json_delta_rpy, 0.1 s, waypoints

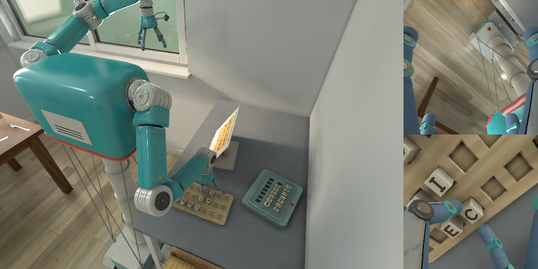R 87 -434 47, -2 1 -100, 100 1 -2, 28, tips 0 -21 123, 92 0 112, 0 20 123, -94 0 111. L 418 -16 568, 0 0 -100, 0 -100 0, 126, tips 0 73 123, 73 0 123, 0 -73 123, -73 0 123. Base. Camera -476 -656 894, 70 30 -65, 39 -92 0

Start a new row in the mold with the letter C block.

{"right": {"position": {"x": 1.6, "y": 0.6, "z": -13.4}, "thumb": {"thumb_x": 0.0, "thumb_y": -0.1, "thumb_z": 0.0}, "index": {"index_x": 3.9, "index_y": 0.0, "index_z": -3.9}, "middle": {"middle_x": 0.0, "middle_y": 0.4, "middle_z": 0.5}, "ring": {"ring_x": -2.1, "ring_y": 0.0, "ring_z": -2.0}}, "left": {"position": {"x": 0.7, "y": -0.5, "z": -0.3}, "rotation": {"roll": 0.0, "pitch": 0.2, "yaw": 0.0}}, "base": {"forward": 0.1, "left": -0.1, "turn_left": 0.0}}
